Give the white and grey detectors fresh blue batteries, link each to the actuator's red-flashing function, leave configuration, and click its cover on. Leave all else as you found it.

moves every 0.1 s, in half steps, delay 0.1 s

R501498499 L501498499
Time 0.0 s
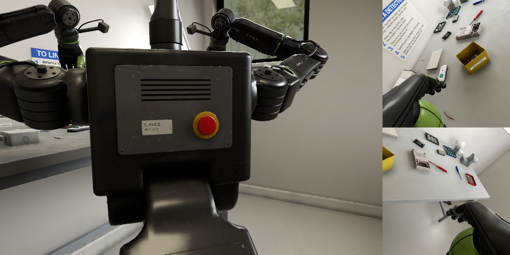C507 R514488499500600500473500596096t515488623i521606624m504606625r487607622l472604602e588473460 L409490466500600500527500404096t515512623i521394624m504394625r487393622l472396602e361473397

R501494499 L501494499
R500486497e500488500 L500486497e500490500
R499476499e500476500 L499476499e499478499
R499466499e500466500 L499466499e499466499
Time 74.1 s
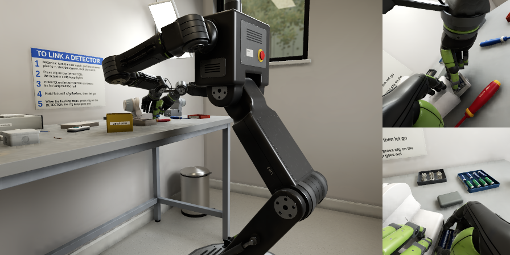C507 R442525624447579469453503588020t515523624i516570626m507544575r490540566l478539560e556493622 L444522604479594527533533411096t515513623i521398625m504393625r487393622l473398604e429474500

R500498497 Lm501506501
Ri499501500 Li500512503
hold
Li500511503
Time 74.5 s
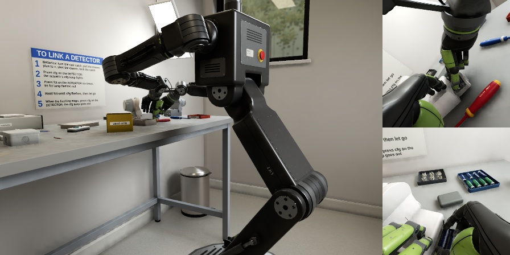C507 R443525624447579469453503588020t515523624i516571626m507544575r490540566l478539560e556493622 L444522604479594527533533411096t515513623i521398625m504393625r487393622l473398604e429474500

Ri499500500 Lm500506501
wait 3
R503502500
R503506500 Li501511502m501507501
R503508500t500498500i500502499 Lm501507502
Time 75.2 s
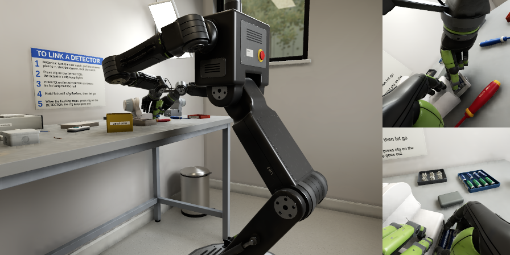C507 R443525624447579469453503588020t515523624i515571626m507544575r490540566l478539560e556493622 L444522604479594527533533411096t515513623i521397625m504393625r487393622l473398604e429474500

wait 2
Rt499497500i499502500
hold
R503510500t498496501i498503501 Li500511503m500508502
R503512500t499503501i499503501
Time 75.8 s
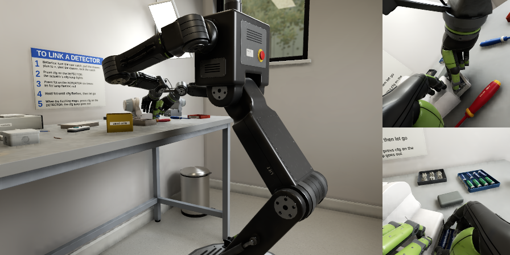C507 R443525624446579469453502588020t516523624i516572624m507544575r490540566l478539560e557493622 L444522604479594527533533411096t515513623i521398625m505393625r487393622l473398604e429474500

hold
Rt499501500i499502500 Lm500508501
Rt500509498i500492499m500500499r500500499l501500499
Rt501519494i502481495m500500497r500500497l501500497 L499526493
Rt502528490i503473491 Lm500509501
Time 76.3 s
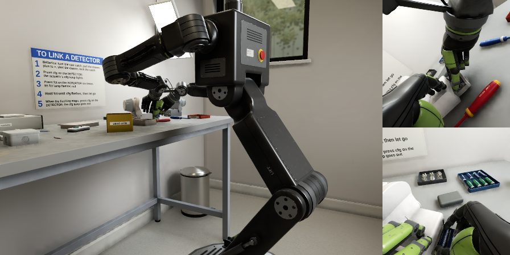C507 R443525624446578469453502588019t516524625i516571625m507544574r490540566l479539559e557494621 L444522604479594527533533411096t515513623i521397625m504393625r487393622l473398604e429474500

Rm500500497r500500497l501500497
Rm500500497r500500497l501500497
Rm500500497r500500497
Rm500500497r500500497l500500498
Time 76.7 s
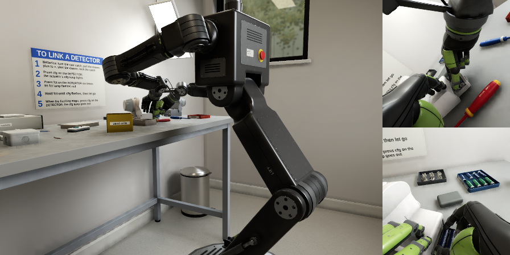C507 R443525624446578469453502588019t516524625i516571625m507544570r490540562l479539555e557494621 L444522604479594527533533411096t515513623i521397625m504393625r487393622l473398604e429474500

Rm500500497r500500497l500500498
R500510500496500496500
R500510503490500493500m500500497r500501498l500501498
R498508504486500491500 Lm500510501
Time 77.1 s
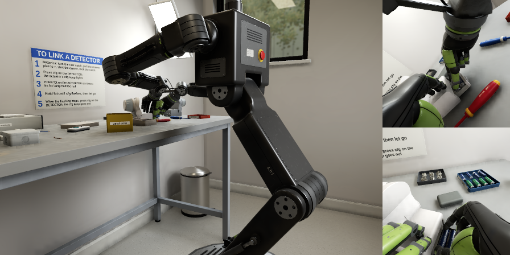C507 R443525624447578467453505588019t516524625i517571625m507544566r491540558l479540553e556493622 L444522604479594527533533411096t515513623i521397625m504393625r487393622l473398604e429474500

R498508504485500490500m500500497
R500508503485500490500m500501498r499501499l500501499 Lm500510502
R501508504485500490500
R501508504485500490500 Li501511502
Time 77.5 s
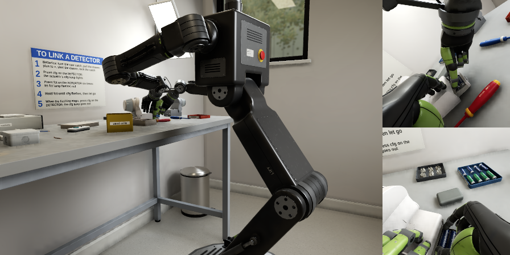C507 R443525625451577459453516587019t514524625i517571625m507545563r490541557l478541551e554491623 L444522604479594527533533411096t515513623i521397625m504393625r487393622l473398603e429474500

R500508503483500488500i502474492r500501499l500501499
R500508503482500487500
R500508503479500487500 Lm501510502
R501508501483502488500 Li501511503
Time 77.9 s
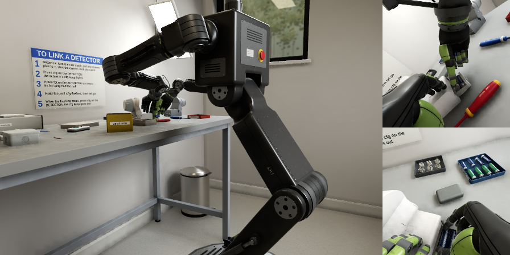C507 R442524626455575451454527584019t514523625i517570625m507545563r490542556l478542551e552489623 L444522604479594527533533411096t515513623i521398625m504394625r487393622l473398603e429474500

R501504499487502490500
R501500499
R501496499496500496500
R501490499
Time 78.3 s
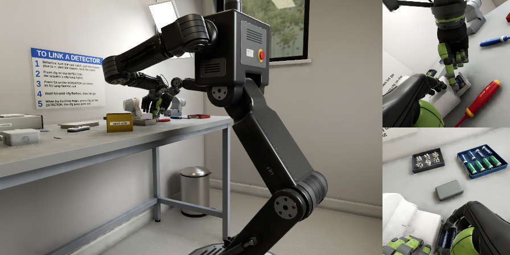C507 R443523625459573446456536582019t514523624i516570625m507545563r490542556l478542551e550488623 L444522604479594527533533412096t515513623i521398625m504394625r487393622l473398603e429474500

R501480499 Li500511502m500509502
R503478500t503522494i502481494m500500499r500501499
R501486499t502513497i501489497
R499494499
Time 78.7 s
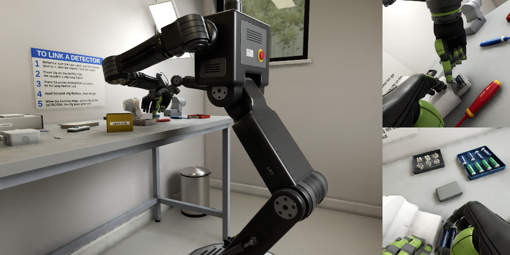C507 R443520625459573446457537582019t514524624i516571625m507545563r490543556l478542551e550487624 L444522604479594527533533412096t515513623i521398625m504394625r487393622l473398603e429474500

hold
hold
L500506494
L499486496
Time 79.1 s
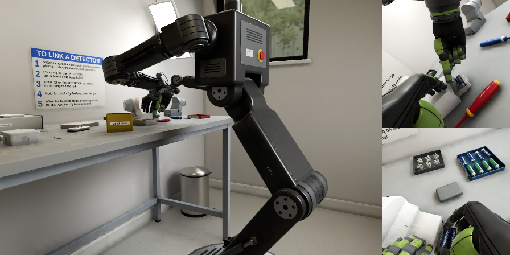C507 R443520625459573445456537582019t515524624i516571625m507545562r490543555l478542550e549486624 L444522604479594527533533411096t515513623i521398625m504394625r487393622l473398603e429474500

L499468499
R504494499 L500452497i499507502m500502500
R517476503 L501432499i499495499m500494498e491456508
R527454510e519478517 L500422500i500488497m500492498e494450508
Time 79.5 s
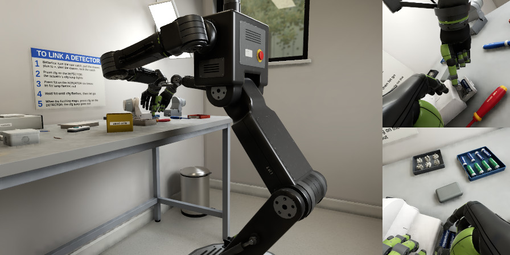C507 R443520626459573445456537582019t515524624i516571625m507545562r490543555l478542550e550486624 L444514604480595523534528410093t515512623i521408628m504402627r487393622l473398603e428470501

R524426510e514464520 L496412498i500488497e491448503
R514408500503496500500 L489408488i500492498m500497500e489450491
R499414467511486497500 L470426454501498499500e480462456
R486432433524476493500t502514497i501487497 L451452420501496499500e471474415
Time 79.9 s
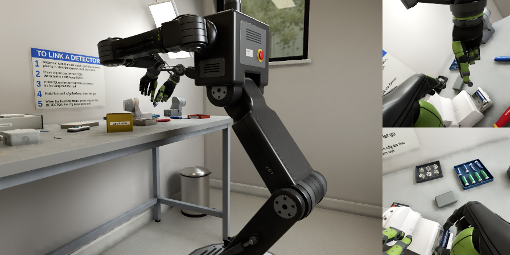C507 R448503627460574446455535582019t515524624i516571625m507545562r490543555l478542550e553480628 L442496603480595523534528410096t515512623i521395624m504394625r487393622l473398603e425459501

R477460403536466491500t501513497i500489497 L440472400501496499500e474486395
R474482389541460488500 L439480393503494497500e483492386
R474492383543460490500 L440484394e491490381
R477496384543458490500 L440484397500496497500e501488385
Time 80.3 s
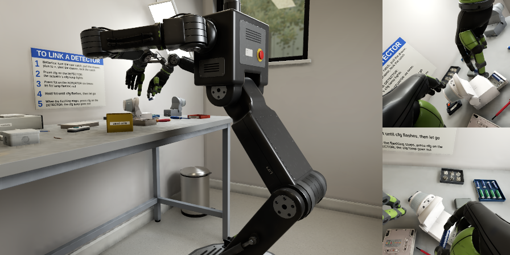C507 R442497603482591464433516573020t515524624i515571625m507545562r490543555l478542550e538472626 L427490578481595524538529412096t515512623i521394624m504394626r487393622l473397603e420454472

R478496385543458490500 L440482397501494499500e511486384
R478496385540458490500 L443482397503494497500
R477494381534456492500 L441480398503496497500
R477498378528456495500 L440484397501496499500
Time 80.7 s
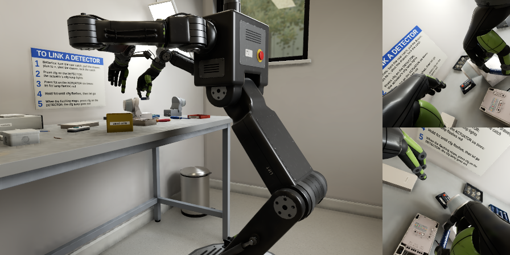C507 R437497578497599490413503550020t515524624i515571625m507545562r490543555l478542550e520467617 L412486555481595525541530414096t515512623i521394624m504394626r487393622l473397603e424452446

R479498379520454498500e436480445 L441482398501496499500
R480498381511452500500 L440482400501494499500
R481498382504452502500t501514497i502487497 L443482403501494499500
R481498382500452500500t501513497i502489498e455490444 L447484410501496499500
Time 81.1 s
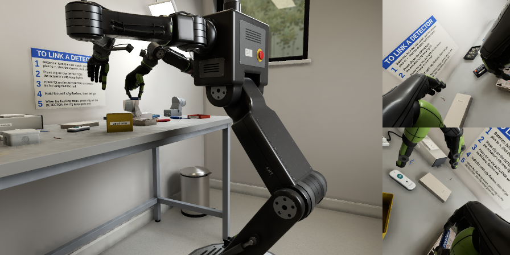C507 R432497555500600500402500520020t515524624i515571625m507545562r490543555l478542550e509464608 L400483536481595525545531416096t515512623i521394624m504394626r487393622l473397603e431450430

R481496382499454501500t501514497i502487497e457458450 L459486431
R481496382499454501500t502517496i502484496e459432448 L473490451500498500500
R481502394499456501500t502520495i502481495e462450440 L488492476
R485512409499462501500t502522493i503479494e471484444 L499496493500498500500
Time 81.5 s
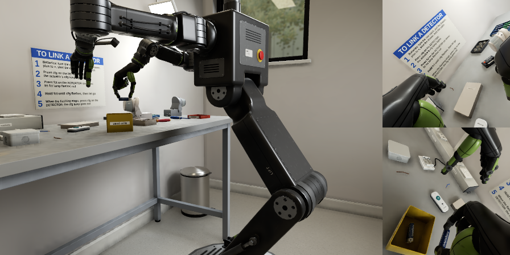C507 R427497529500600501401500485019t515524624i515572625m507545562r490543555l478542550e500456596 L391481522482595526546531417096t515512623i521394624m504394626r487393622l473397603e439449419

R493524446497478500500t502525492i503476493 L503498503
R499532479497492500500t502528490i503473491
R502518496499498501500t502524493i502476493
R503506500t501516496i502484496
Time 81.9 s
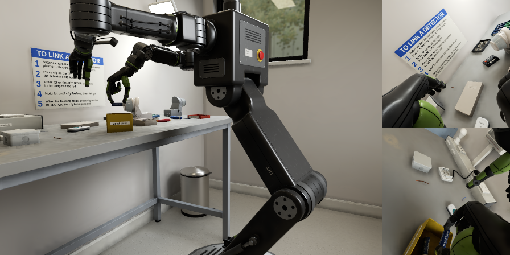C507 R425503519500600500404500470019t515524624i515572625m507545562r490543555l478542550e495456588 L391481521482595525547531417096t515512623i521394624m504394626r487393622l473397603e440449419

Rt501512497i502488498
hold
hold
hold
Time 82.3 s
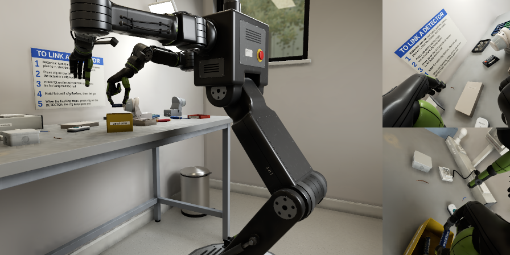C507 R425503519500600500404500470019t515525624i515572626m507545562r490543555l478542550e495456588 L391481521482595526547531417096t515512623i521394624m504394626r487393622l473397603e440449419

R506496503 L506498503
R507496502 L506498506
hold
hold
hold
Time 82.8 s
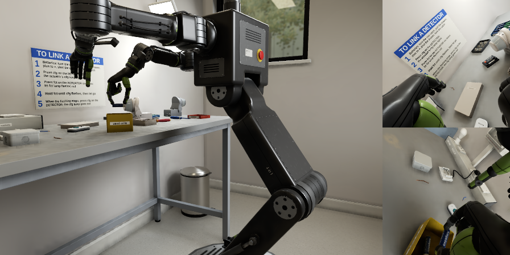C507 R425503519500600500404500471019t515525624i515572626m507545562r490543555l478542550e496456588 L391481522482595525547531417096t515512623i521394624m504394626r487393622l473397603e439449419

R504514502500498500500
R504532502
R503540503
R503538503
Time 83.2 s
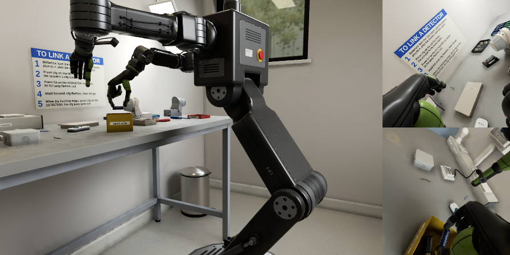C507 R426507519500600500405500470019t515525624i515572626m507545562r490543555l478542550e496459588 L391481522482595525547531417096t515512623i521394624m504394626r487393622l473397603e439449419

R504536502
R503528500m500500501
R503514500t500507498i501491498m500499503r500499502l500499501
Rt500500499i500498499m500498507r500499504l501499503
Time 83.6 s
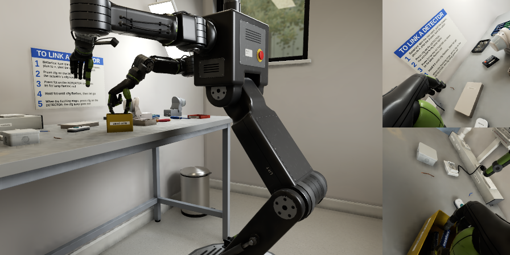C507 R426515519500600500405500470019t515525624i515572626m507545562r490543555l478542550e496463588 L391481522482595525547531417096t515512623i521394624m504394626r487393622l473397603e439449419

R503498500t500495500i500502500m500499507r500498508l501498508
Rt500495500i500503500m500500506r500499505l500498505
Rt500495501m500500506l500499502
Rr500500502l500500502
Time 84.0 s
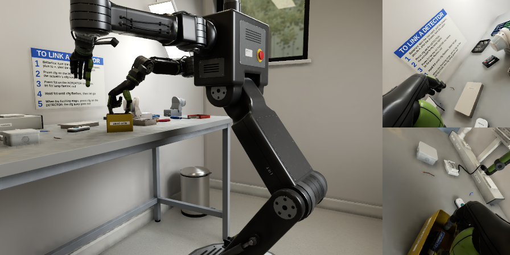C507 R426516519500600500405500470024t515520624i515574625m507543571r490541562l478539557e496464588 L391481522482595525547531417096t515512623i521394624m504394626r487393622l473397603e439449419

Rt500499500
Rr500500502
Rr500500502l500500501
hold
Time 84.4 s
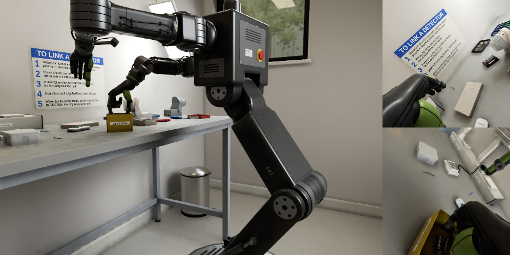C507 R426516519500600500405500470025t515519624i515575625m507543574r490541564l478539559e496464588 L391481522482595525547531417096t515512623i521394624m504394626r487393622l473397603e439449419

hold
Rl501500501
hold
hold
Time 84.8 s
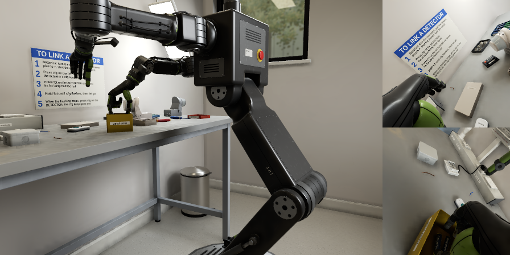C507 R426515519500600500405500470025t515519624i515575625m507543574r490541566l479539560e496464588 L391481522482595525547531417096t515512623i521394624m504394626r487393622l473397603e439449419

R503470500
R506444506500502500500t500504500i500496500e496464504
R513446537500512500500t501507499i501493499m500500499l500500499
R524466574500526500500t500504500i500497500m500501500l500499500 L507498504
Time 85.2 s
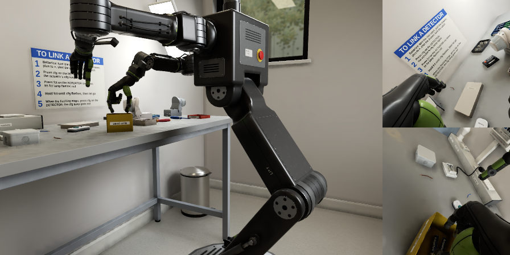C507 R426510519500600500405500470024t515519624i515574625m507543574r490541566l479539560e496460588 L391481522482595526547531417096t515512623i521394624m504394626r487393622l473397603e439449419

R530488604500536500500t501508499i501492499m500500499r500500499l500500499 L521504524499502501500
R536504621500542500500t499498500i499501500m500500501r500499500l500500501 L536512549
R538512627500544500500t500508498i501492498m500500499r500500499l500500499e551504570 L552520577497504500500
R537512625499546499500t499497501i499504501m500500501r500500501l500500501e552504563 L564524596496506501500
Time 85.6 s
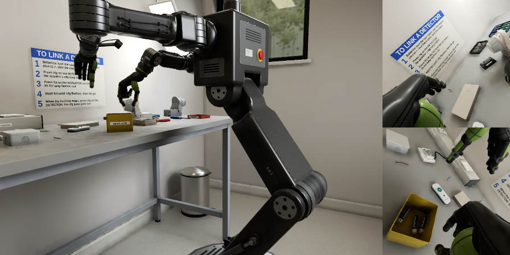C507 R433507544499600500400499499015t515525624i515568625m507543574r490540566l479539560e508459607 L396483529481595525546531417096t515512623i521394624m504394626r487393622l473397603e434450425

R537512625497546500500t500497501e560508562 L570526605497506503500
R538512624494544503500e567510561 L571528603499504501500e451512594
R540512625487544510500e584518564 L573528605499506501500e455514607
R541512627480542517500l500500499e603528564 L571526606497506503500e461518612
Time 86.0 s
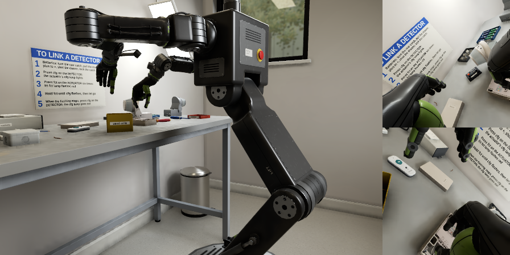C507 R441510571497600496406499534019t515523624i515570626m507543575r490540566l479539560e524461621 L412489552482595524542530414096t515512623i521394624m504394626r487393622l473397603e424453446

R543514628471542525500e620536559 L574528606497506503500e472524621
R543514628465542530500e632538548 L573526605497506503500e483524624
R544514627463542530500e634536533 L571528606497504503500e492524627
R544514624464540532500e626532518 L570528605500504503500e506522627
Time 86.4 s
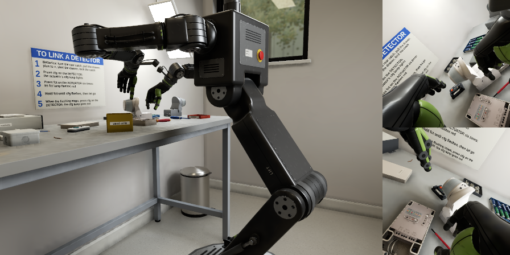C507 R448513595477595480420493560019t515523624i515571626m507543575r490540566l478539559e545467630 L425495573481596523538528412096t515512623i521394624m504394626r487393622l473397603e420457466

R541514621464540532500e612526507 L569526603500506503500
R539514613465538530500e595522498 L564524596499506501500
R531512590473532526500e567514494 L552518575499504501500
R521508560481522518500 L534512547
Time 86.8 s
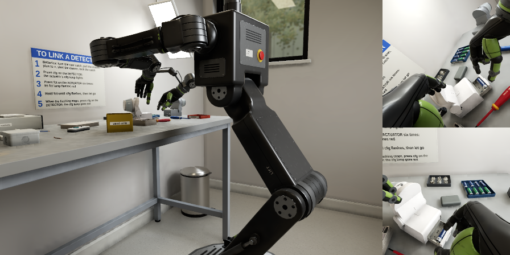C507 R456515622448579467443497582019t515523624i515571626m507543575r490540566l478539559e571473632 L441501596481596522534527410096t515512623i521394624m504394626r487393622l473397603e423461494

R509502527491510508500 L515506522501502501500
R501498504497504503500 L503500503
hold
hold
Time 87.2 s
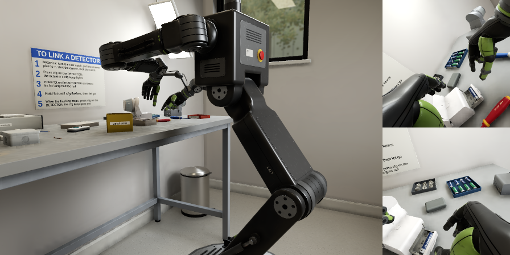C507 R459516630438570466453500588019t515523624i515571626m507543575r490540566l478539559e576474631 L446504603480596522533527410096t515512623i521394624m504394626r487393622l473397603e426462501

hold
hold
R499498496
L499498496
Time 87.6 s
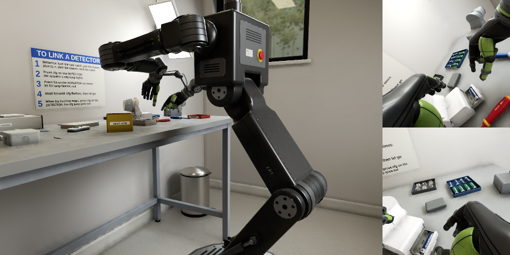C507 R459516630438570466453500588019t515523624i515571626m507543575r490540566l478539559e576474631 L446503603480596522533527410096t515512623i521394624m504394626r487393622l473397603e426462501

hold
hold
hold
R502498496 L502518493500502500500
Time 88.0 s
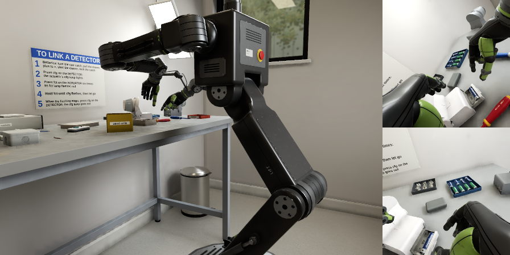C507 R458516630438570466453500588019t515523624i515571626m507543575r490540566l478539559e576475631 L445504603480596522533527410096t515512623i521394624m504394626r487393622l473397603e426462501

L499540490500504500500
L497552489500506500500
L497554489500506500500
L497550491
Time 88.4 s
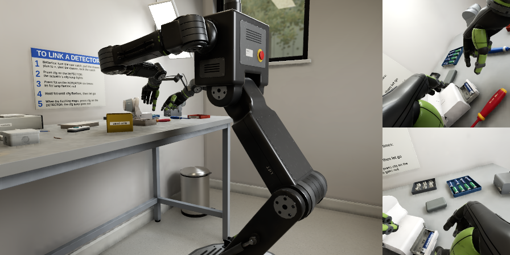C507 R459517630438570466453500588019t515523624i515571626m507543575r490540566l478539559e576475631 L445513601481596522530527409096t515512623i521394624m504394626r487393622l473397603e426469498

L496540493
L497528494
L499520496
L500512497
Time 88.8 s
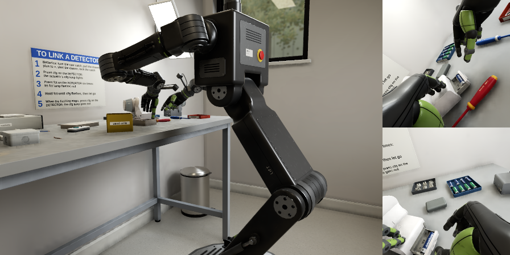C507 R459517630438570466453500588019t515523624i515571626m507543575r490540566l478539559e576475631 L444521601481596522529527408096t515512623i521394624m504394625r487393622l473397603e427473497

hold
Lm500501500
R499498499
hold
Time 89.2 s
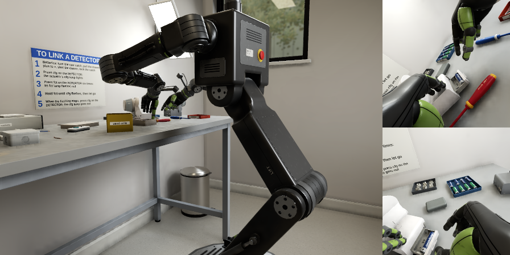C507 R459516630438570466453500588019t515523624i515571626m507543575r490540566l478539559e576475631 L444521601481595524529528409096t515512623i521394624m504393625r487393622l473397603e428474497

L500508497i501501500m500502501
L499514496
L500516494
L500518494
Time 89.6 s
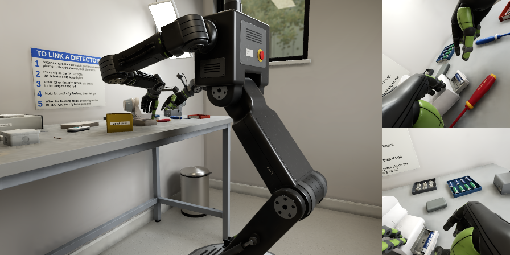C507 R459516630438570466453500588019t515523624i515571626m507543575r490540566l478539559e576475631 L444522601480595525529530409096t515512623i521393624m504392625r487393622l473397603e428474496

L500516497
Lm501506502
Li500503501
Lm501507502
R497500497501500499500 Li500503501m501508502
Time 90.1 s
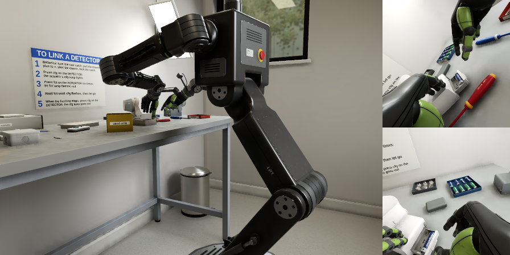C507 R459516630438570466453500588019t515523624i515571626m507543575r490540566l478539559e576475631 L444522601480595526529530409096t515512623i521393623m503390624r487393622l473397603e428475496

R479506490503502494500 L500518494i500503501
R462512481505504487500 L500520494i500504501m501509502
R452516476505506485500 Li500506502
R452520476505506485500 L500522494i500507502m502510503
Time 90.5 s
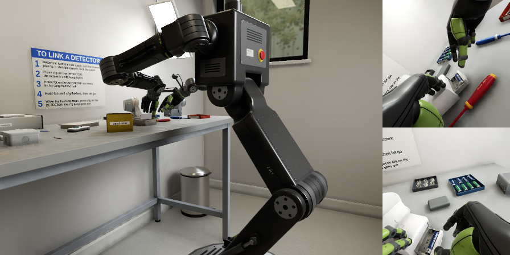C507 R453519627442575469454501589019t515523624i515571626m507543575r490540566l478539559e570476631 L444522601480594526529531409096t515512623i521394623m503391624r487393622l473397603e428475496

R468520484504504490500 L500522494i500509503
R485520493502502496500 Li500510503m502510503
R496514498 L500524494490500496500i500511503m502510503
Li499511503m502511502
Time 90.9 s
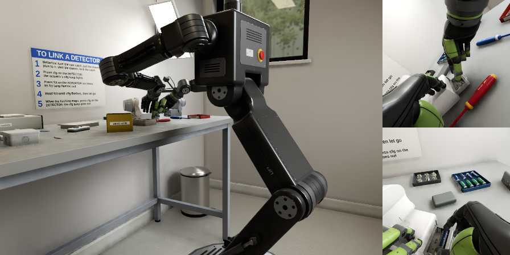C507 R447524625446579472457503590019t515523624i515571626m507543575r490540566l478539559e559480629 L444522601480594527528532410096t515512623i521396625m503392625r487393622l473397603e428476496

Li499511503
Li499512503
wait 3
R500498500 Lm503510502
hold
hold
R500500500
R501504499500502500500
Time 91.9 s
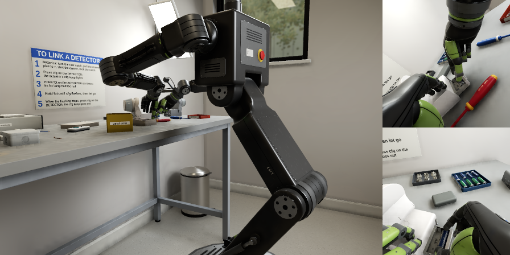C507 R447524625446579472457502590019t515523624i515571626m507543575r490540566l478539559e559480629 L444522602480594528528533410096t515512623i521397625m504393625r487393622l473397603e428476496

R500508497 Lm503511502
R500508497 Li498512502
R500498500
hold
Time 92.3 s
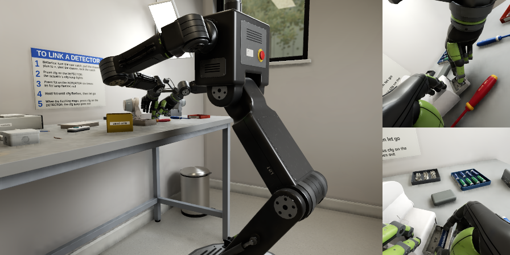C507 R447525625445579472457503590019t515523624i515571626m507543575r490540566l478539559e559481629 L444522602480594528528533410096t515512623i521397625m504394625r487393622l473397603e428476496

hold
R500498497
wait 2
R500500500
R500502500
R501506499t500498500i500502500
